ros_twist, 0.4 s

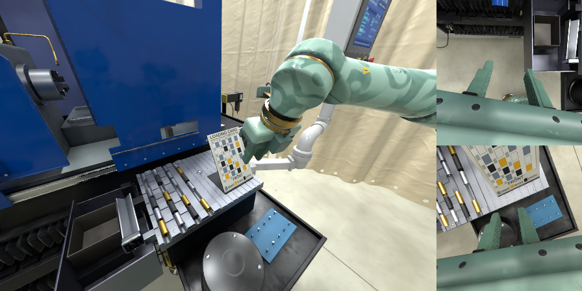R 487 -238 338, 42 2 -91, 3 -100 -1, 28. L 410 338 378, 50 0 -87, 0 -100 0, 50. Base. Head -23 29. Camera 233 -36 542, 81 -34 -48, -39 -92 0

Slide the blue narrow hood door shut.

right_twist: {linear: {x: -0.004, y: -0.055, z: 0.025}, angular: {x: 0.00, y: 0.01, z: -0.04}}
right_gripper: {position: 0.028}
left_twist: {linear: {x: 0.000, y: 0.000, z: 0.000}, angular: {x: 0.00, y: 0.00, z: 0.00}}
left_gripper: {position: 0.050}
cmd_vel: {linear: {x: 0.000, y: 0.000}, angular: {z: 0.000}}
head: {pan: 0.00, tilt: 0.00}
